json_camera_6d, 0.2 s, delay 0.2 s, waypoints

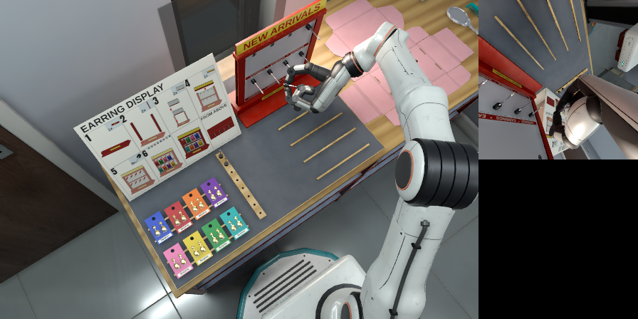R 127 -209 1015, -89 -21 41, -2 91 42, 0, tips 25 50 155, 26 78 156, 9 64 88, -14 61 79, -31 60 72. Base. Camera 1096, 0 -36 -93
{"arm": {"position": [0.127, -0.209, 1.015], "rotation": [0.462, -0.367, 0.807, -0.015, 0.907, 0.421], "gripper": 0.000, "thumb": [0.025, 0.050, 0.155], "index": [0.026, 0.078, 0.156], "middle": [0.009, 0.064, 0.088], "ring": [-0.014, 0.061, 0.079], "little": [-0.031, 0.060, 0.072]}, "base": [0.000, 0.000, 0.000]}

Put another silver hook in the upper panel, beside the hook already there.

{"arm": {"position": [0.144, -0.268, 1.009], "rotation": [0.424, -0.095, 0.901, -0.399, 0.873, 0.280], "gripper": 0.000, "thumb": [0.029, 0.070, 0.143], "index": [0.030, 0.059, 0.145], "middle": [0.009, 0.064, 0.089], "ring": [-0.015, 0.061, 0.080], "little": [-0.030, 0.059, 0.073]}, "base": [0.000, 0.000, 0.000]}
